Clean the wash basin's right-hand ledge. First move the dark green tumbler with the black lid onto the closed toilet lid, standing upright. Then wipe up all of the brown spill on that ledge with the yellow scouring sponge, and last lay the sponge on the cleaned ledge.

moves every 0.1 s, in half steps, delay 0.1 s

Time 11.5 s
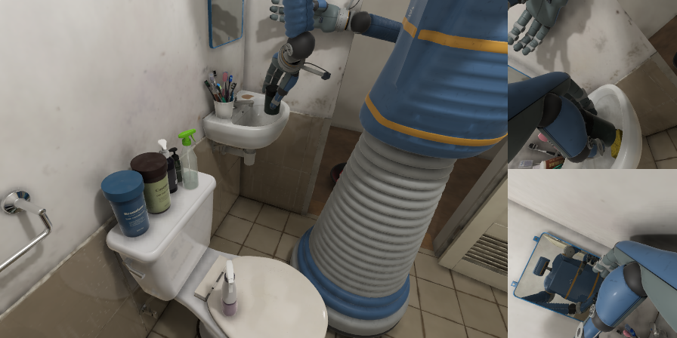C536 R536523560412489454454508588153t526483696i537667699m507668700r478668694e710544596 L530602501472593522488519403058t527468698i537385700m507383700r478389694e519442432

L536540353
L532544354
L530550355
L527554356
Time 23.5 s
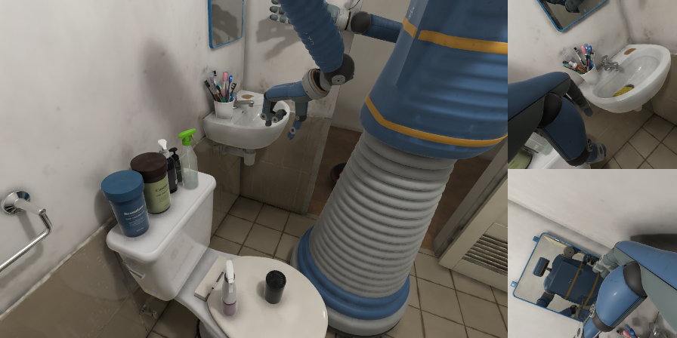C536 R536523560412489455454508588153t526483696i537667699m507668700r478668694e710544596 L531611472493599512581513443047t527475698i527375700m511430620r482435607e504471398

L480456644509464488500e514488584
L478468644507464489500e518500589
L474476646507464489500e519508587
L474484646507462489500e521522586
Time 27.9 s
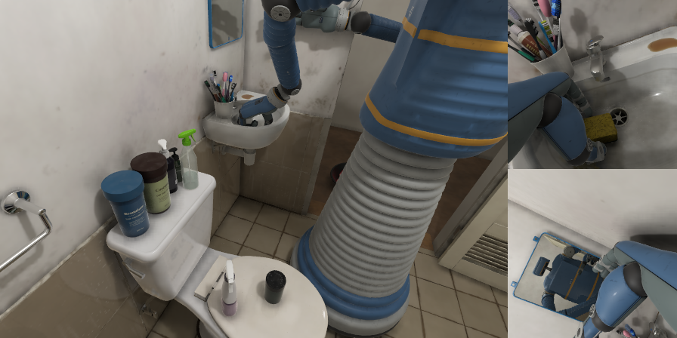C536 R536523560412489455454508588153t526483696i537667699m507668700r478668694e710544596 L509652526503599517599500487046t528474697i527375700m511430620r482435607e521510433

hold
L504504494t499493501i500504500
Lt499492501i500505500
L502506495t499492500i500505500
Lt498494500i499505500
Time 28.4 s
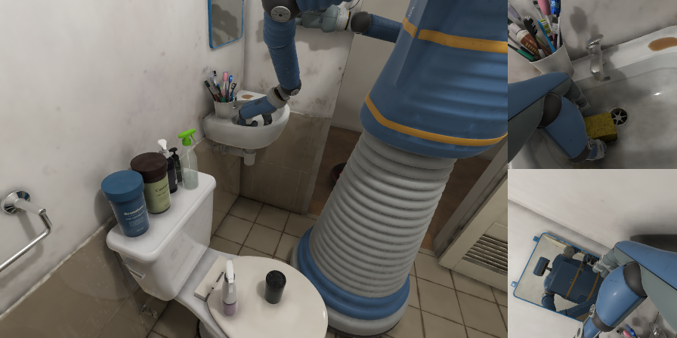C536 R536523560412489455454508588153t526483696i537667699m507668700r478668694e710544596 L510653526503599517599499487039t528469698i527378700m511430619r482435607e521510433

Lt498495500i500505500
Lt498495500i500505500
Lt499494500i501506500
Li500506500
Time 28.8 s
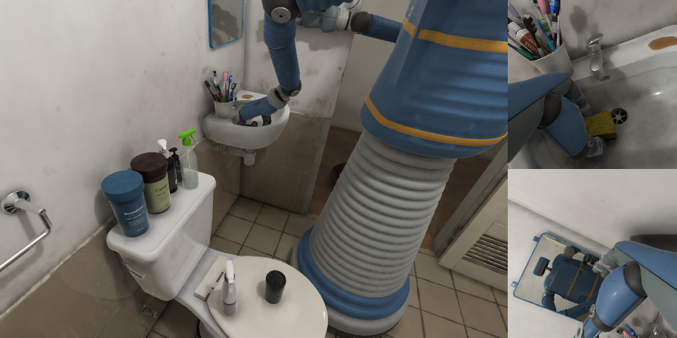C536 R536523560412489455454508588153t526483696i537667699m507668700r478668694e710544596 L510653526502599517599500487031t528463698i527381700m511430619r482435607e521511434

Lt499494500i501506500
Li500507500
Lt499500499i501507499
L503496497t499497499i500505499
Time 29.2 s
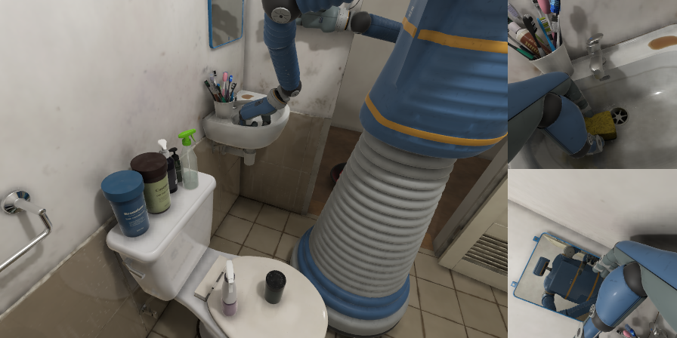C536 R536523560412489455454508588153t526483696i537667699m507668700r478668694e710544596 L510653526502599517599500487026t527460699i527385701m511430619r482435607e521511434

L503484497t500492498i501508498m500500498r500500498
L505470496t500487498i501511498m500501495r500500495
L506452498t500487498i501512498m500501495
L508440497m500500495r500500495e485464493
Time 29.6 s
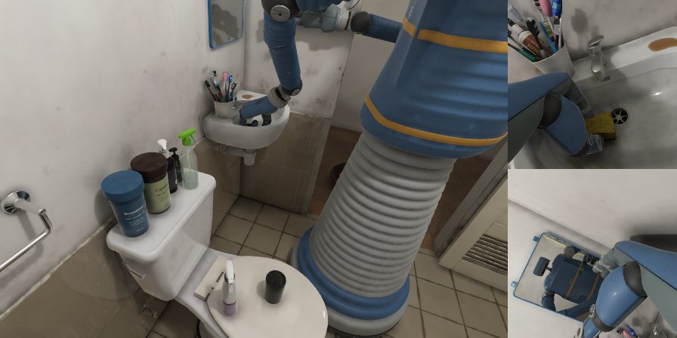C536 R536523560412489454454508588153t526483696i537667699m507668700r478668694e710544596 L510650526502598517599501487018t527455698i528391699m511431615r482435602e520508433

L515428499m500500495r500500495
L521418499t500491498i501508499m500500495
L518406504m500500495r500499496
L513398508i501508498m500500495r500499496
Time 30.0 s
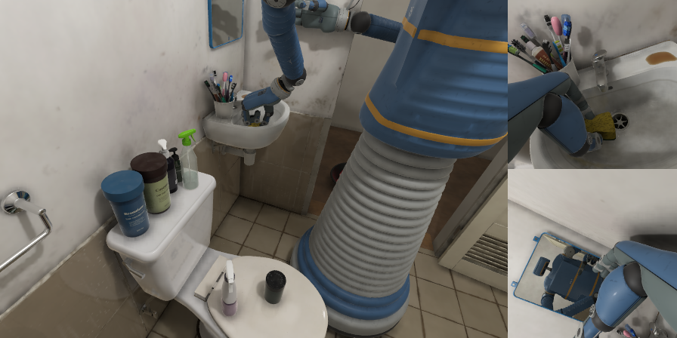C536 R536523560412489455454508588153t526483696i537667699m507668700r478668694e710544596 L513638526501598518599501487015t527453697i528393699m511431609r482435597e517500432

L514394510t500491498i501509498m500500495r500499496e485428499
L520394508m500499496r500499496e485430495
L525402504m500499497r500499497
L526414501m500498497r500498498
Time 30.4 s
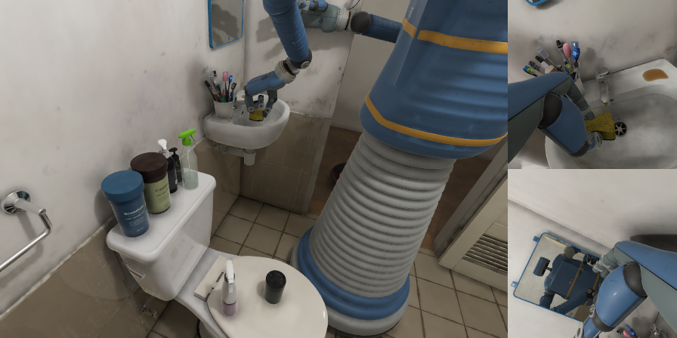C536 R536523560412489455454508588153t526483696i537667699m507668700r478668694e710544596 L515622527501598518599501487013t527452697i528395699m511430603r482434592e514489431

L523434498m500498498r500498498
L516452498
L510470498r500499499
L506482498
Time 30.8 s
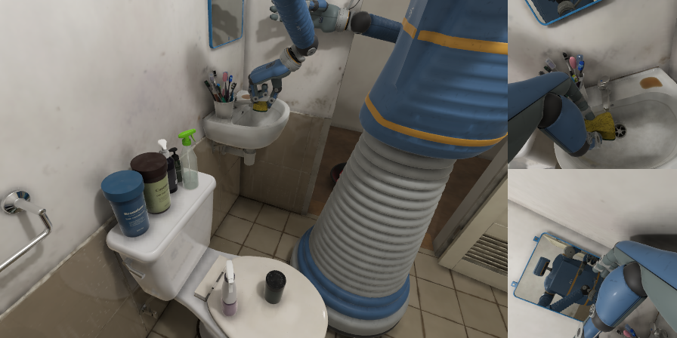C536 R536523560412489455454508588153t526483696i537667699m507668700r478668694e710544596 L518614527502598517599501487014t527451697i528395699m511428601r481431590e514482431

hold
hold
hold
hold
L500494513503504501500
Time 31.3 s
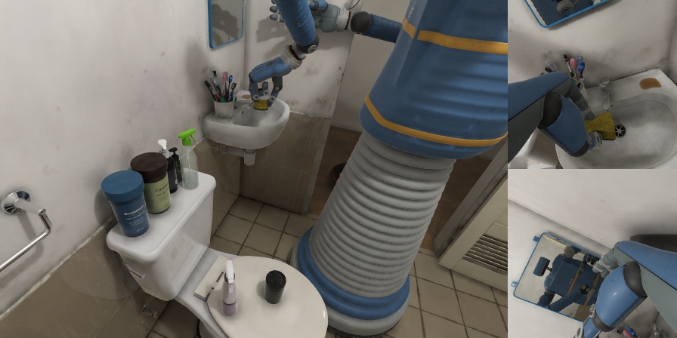C536 R536523560412489455454508588153t526483696i537667699m507668700r478668694e710544596 L518613527502599517599500487014t527451697i528395699m511428601r481431590e513482431

L498488530506508504500
L499482556507512508500
L496476578510516511500
L495472598514520514500e521510539
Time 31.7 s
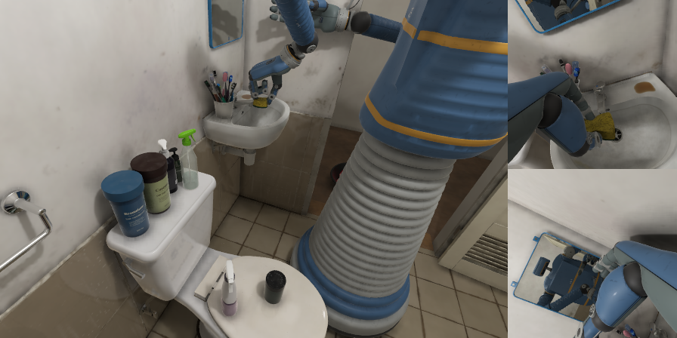C536 R536523560412489455454508588153t526483696i537667699m507668700r478668694e710544596 L518612533501598519598503482014t527451697i528395699m511428601r481431590e514481433

L491474610516524515500e525518544
L483482612516524515500e527526545
L476492609516522515500e528532543
L467506601516520514500e527544539
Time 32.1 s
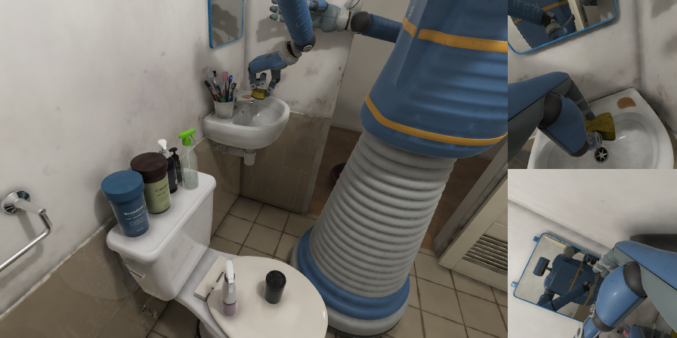C536 R536523560412489455454508588153t526483696i537667699m507668700r478668694e710544595 L515609553496596527594513470014t527451697i528395699m511428601r481431590e519483441

L459518592513516512500
L452530585512514510500
L448536579512512509500
L451540569512510509500
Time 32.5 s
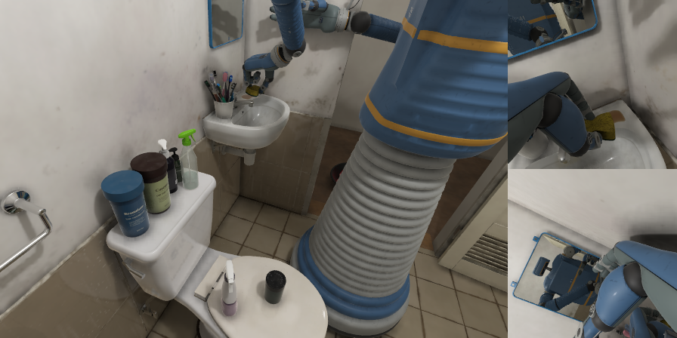C536 R536523560412489455454508588153t526483696i537667699m507668700r478668694e710544596 L509612567494595531591518463014t527451697i528395699m511428601r481431590e522488446

L454540559
L464538541509504507500
L473538525506502506500
L482540509
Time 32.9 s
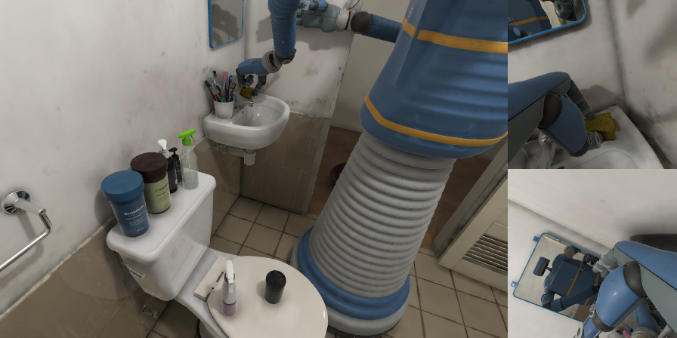C536 R536523560412489455454508588153t526483696i537667699m507668700r478668694e710544596 L502619577493593535589522460014t527451697i528395699m511428601r481431590e527497451

L488540502
L496530508
L505520519
L516508537e542540527
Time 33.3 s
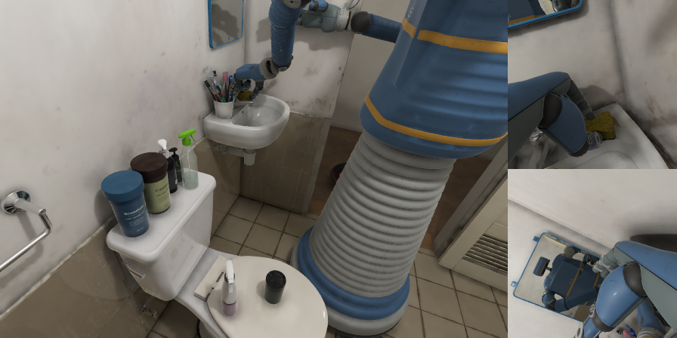C536 R536523559412489455454508588153t526483696i537667699m507668700r478668694e710544596 L500625578492593536588523460013t526451697i528395699m511428601r481431590e530503452

L520508548e549550529
L511506547e547556525
L495506540e545552524
L480506522
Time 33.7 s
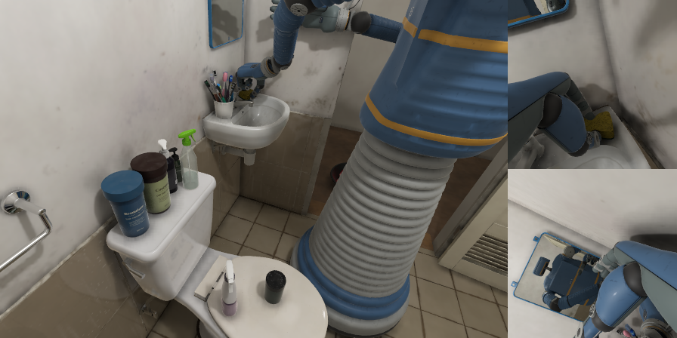C536 R536523560412489455454508588153t526483696i537667699m507668700r478668694e710544596 L501625585492593535589523460011t525448696i528395699m511428601r481431590e535508456

L471506508
L472506487t502494499
L473506467
L478506451
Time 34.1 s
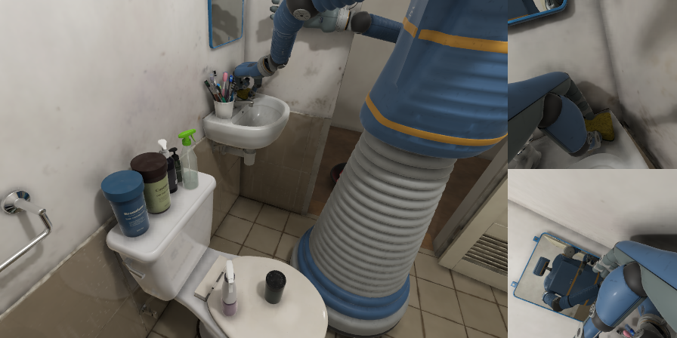C536 R536523560412489455454508588153t526483696i537667699m507668700r478668694e710544596 L497625587492593536589523460012t528449697i528395699m511428601r481431590e537511457

L486506443
L504504447
L524504461
L535504485
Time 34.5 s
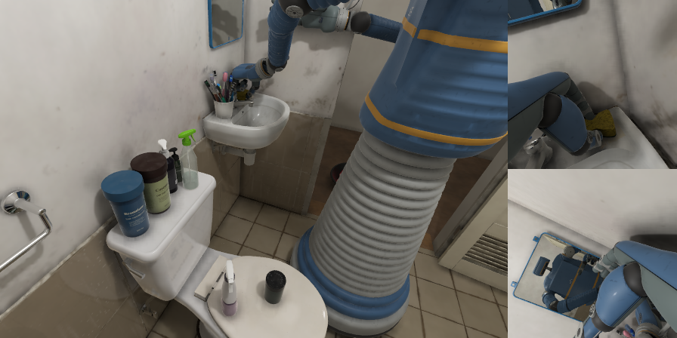C536 R536523560412489454454508588153t526483696i537667699m507668700r478668694e710544596 L495625580491592537589524460011t529448696i528394699m511428601r481431590e532509451

L537504508
L534504530
L529504545
L515504546
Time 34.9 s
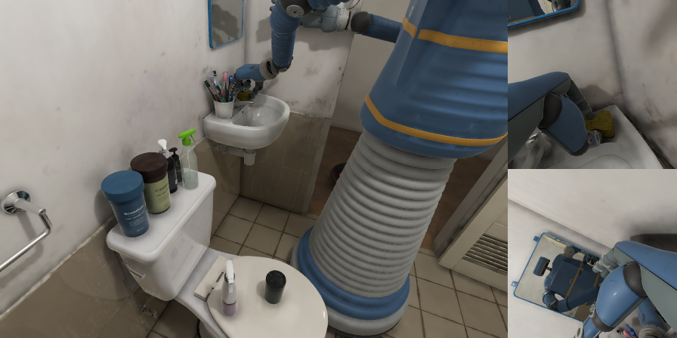C536 R536523559412489455454508588153t526483696i537667699m507668700r478668694e710544596 L500625582491593537588524460010t526447696i528394699m511428601r481431590e532509452

L497504537
L483504523
L474504510e524530506
L474506486e504522492
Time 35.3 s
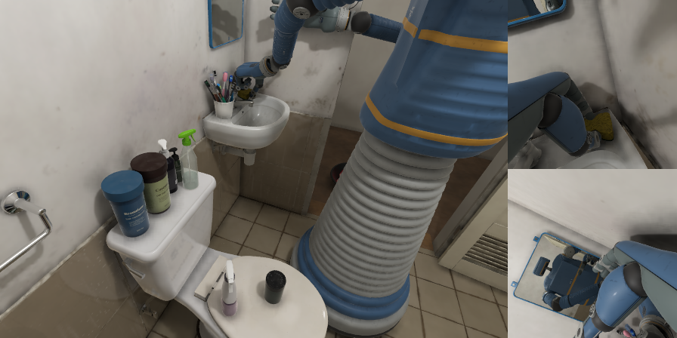C536 R536523560412489455454508588153t526483696i537667699m507668700r478668694e710544596 L499625588492593536589523460012t526449696i528394699m511428601r481431590e538510457

L474506465
L479504448
L485502442
L495498446
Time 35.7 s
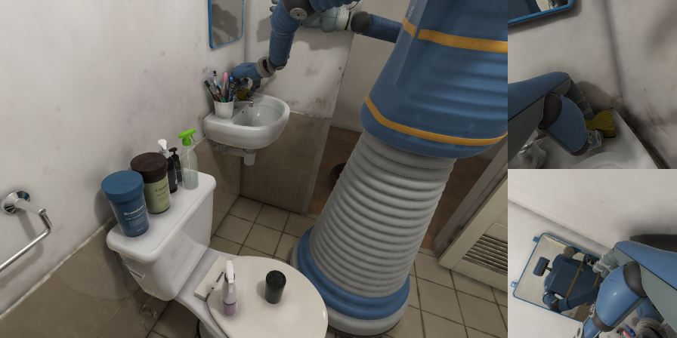C536 R536523560412489455454508588153t526483696i537667699m507668700r478668694e710544596 L495625583491593537588524460012t529448697i528394699m511428601r481431590e533509452

L508496457
L511494472
L508496482
hold
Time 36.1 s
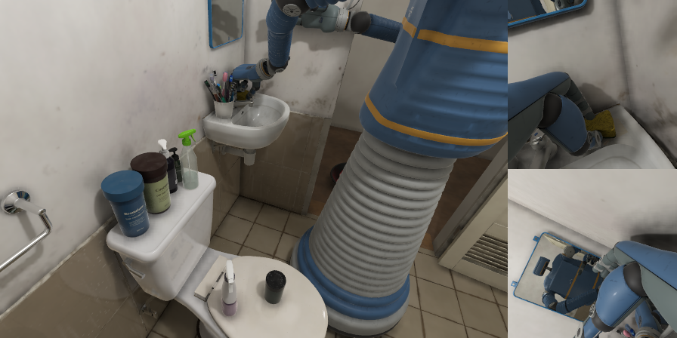C536 R536523559412489454454508588153t526483696i537667699m507668700r478668694e710544596 L496625578491592537588525460012t528449697i528394699m511428601r481431590e529508449

Lt500495499i501507499
Lt499498500i500504500
Lt499499500i500503500m500500501r500500501
Lm500501502r500501502
